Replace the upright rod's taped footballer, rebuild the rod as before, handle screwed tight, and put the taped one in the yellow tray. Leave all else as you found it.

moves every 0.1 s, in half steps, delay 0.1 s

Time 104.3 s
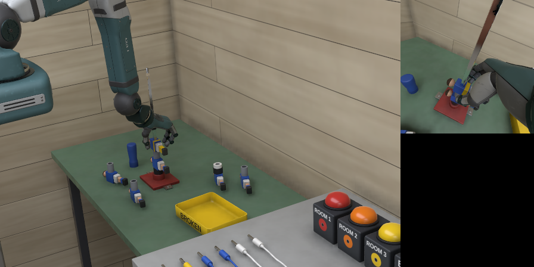C521 R452689726482592536590501544043t515518624i522576625m504576625e429556680

R498502504
Rt500512500i500489500m500489500
R500496500t500505500
R500482500t501503499i499499500m500501500
R500466500t501508497i499497499m500500499
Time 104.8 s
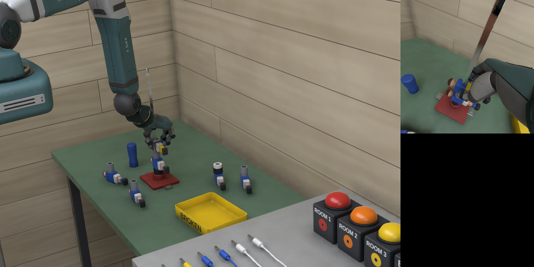C521 R452689727482592536590501544020t515529625i522564625m504564625e429554680

R500440500t502514495i499494497m500498498
R500418500
R502406502t501514496i500492498m500496499
R502402502
R502400502
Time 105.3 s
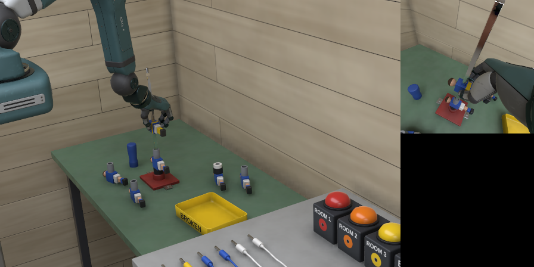C521 R452672727482592536590501545018t515531624i521563624m504564624e427539677

R500402502
R500402502
R500400502
R500400502
R502400502
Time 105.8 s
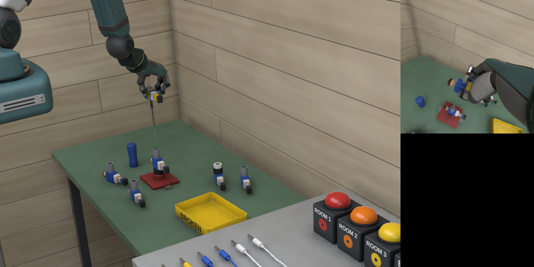C521 R452643727482591536590501544018t515531624i521563625m504564624e417513664

R502402502
R502406500
R504420500
R510444498500502500500
R526478493500504500500
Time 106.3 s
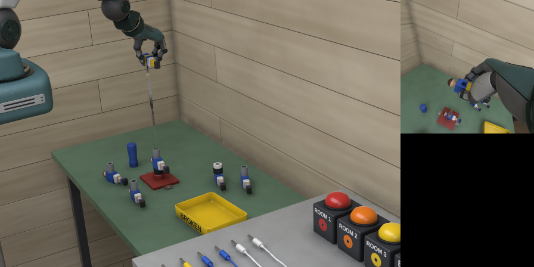C521 R453619727482591536590500544017t515531624i521563625m504564624e409499651

R542508487500508500500
R559532478500512500500
R573546472500516500500
R575556467500516500500
R575560463500516498500
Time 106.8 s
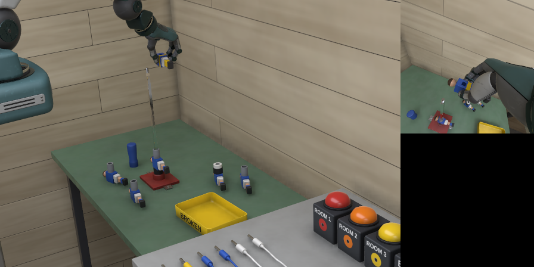C521 R465624722485592537593501536017t515531624i521563625m504564624e416503653

R573566462500516498500
R569568460500514500500
R567572460500514500500
R563574458500514498500
R563574456500514498500
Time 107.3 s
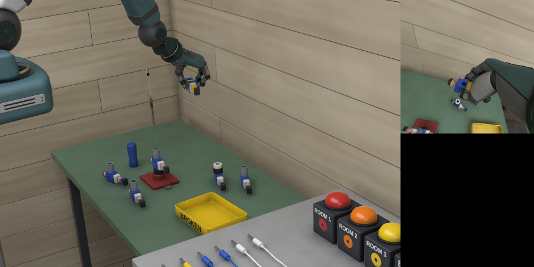C521 R486644712491592539598501521017t515531624i521563625m504564624e434521657

R561574456500514500500
R559576454500514500500
R556576452500514498500
R556576450500514498500
R556574448500514498500
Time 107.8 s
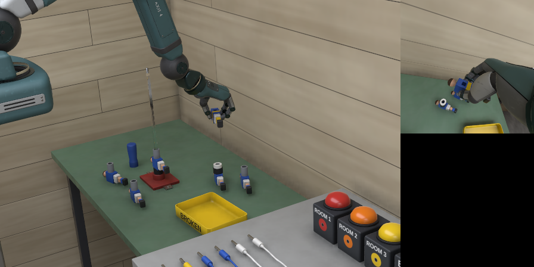C521 R502666700496592540600501508017t515531624i521563625m504564624e448539655

R554574446500514498500
R552576444500514500500
R552576442500514500500
R552576442500514498500
R550576440500514498500
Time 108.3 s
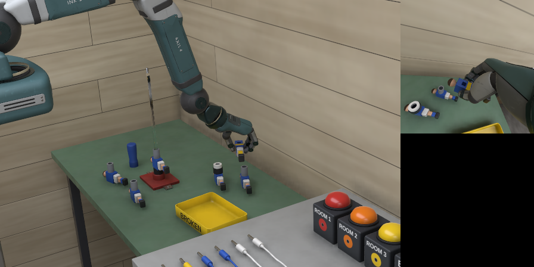C521 R516687686501591540600501495017t515531624i521563625m504564624e457561648

R548574438500512500500
R544576441500512500500
R536576447500510498500
R525568463500508498500
R513560480t503513496m500496499
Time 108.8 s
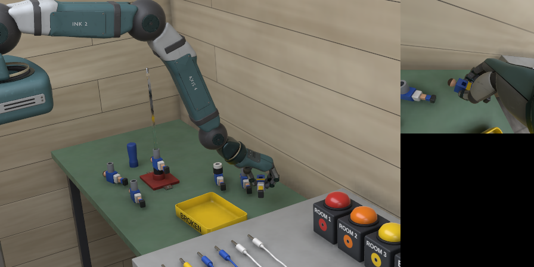C521 R528708672506591540599500485017t515531624i521563625m504564624e460583639

R504544492
R500528496
hold
R500504498
hold
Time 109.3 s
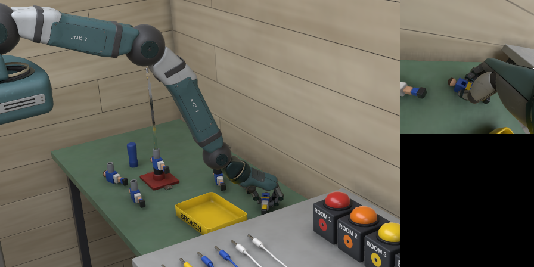C521 R529716670507591540599500484017t516531624i521563625m504564625e458591638

hold
Rt501510497i500494498m500497499
R500500500t500503499i500498499m500499499
Rt500499500i500501500m500501500
R500496498t500497500i500503500m500503500
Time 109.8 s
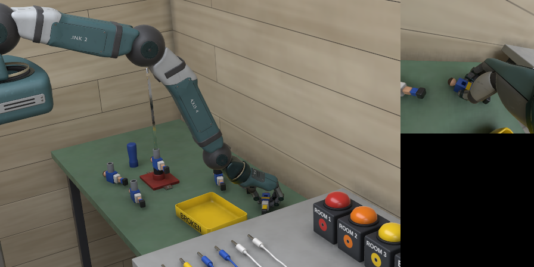C521 R529717670507591540599500484018t516531624i521564625m504564625e458591638

R498478490500502500500t500495500i500505500m500505500
R495460484t500486500i500513500m500512500
R485444482500502500500t500488500i500511500
R470436489
R442452514500494502500i500502500
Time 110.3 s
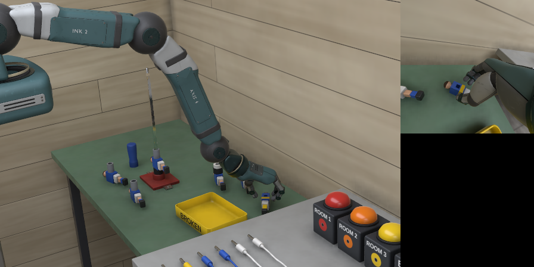C521 R526707667508591540598500482043t516518624i521576625m504576625e461577638

R413474541500486502500
R394490556500482500500m500500501
R384496558500480500500
R382498554500480502500
R380500548500480502500
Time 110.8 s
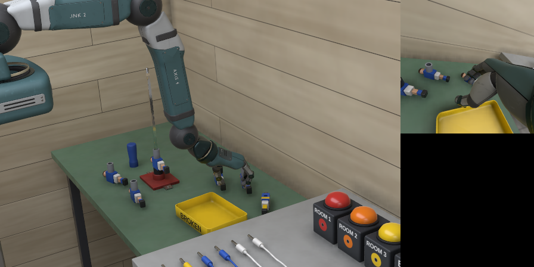C521 R500701678502592540600500496046t516516624i521577625m504577626e457567650

R379498540500480500500
R379498532500480500500
R379498526500480502500
R381500518500480502500
R382498510500480500500
